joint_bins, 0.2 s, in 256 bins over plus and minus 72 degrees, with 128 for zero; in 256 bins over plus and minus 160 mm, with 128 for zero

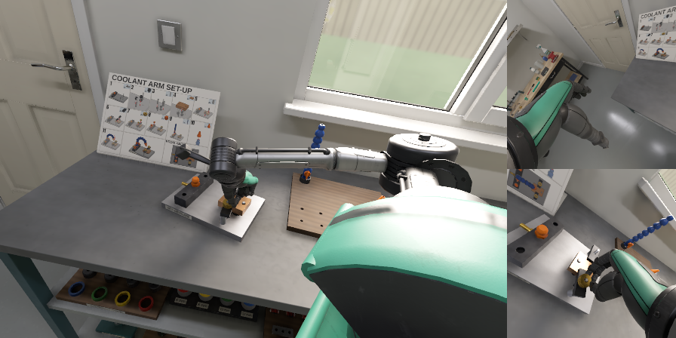R joints 92 90 -92 125 48 -95 111, 415 -448 80, 0 -1 -100, 28 -96 1, 0, tips 6 43 120, 23 61 125, 6 56 123, -10 41 58, -22 40 52. L joints 122 -4 -49 55 51 -112 45, 553 -40 490, 0 0 -100, -100 0 0, 96, tips 15 12 123, 21 -106 124, 4 -106 125, -13 -107 122, -28 -104 102. Torso joints 200. Base. Head -53 26. Camera 132 -76 488, 45 -72 -53, -79 -60 14

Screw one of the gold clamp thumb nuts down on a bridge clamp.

128 129 128 129 127 129 127 120 126 113 129 128 139 129 127 137 130 128 128 131 128 128 130 128 128 128 128 128 128 128 255 128 128 128 128 128 128 128 128 128 128 128 128 128 128 128 128 128 128 128 128 128
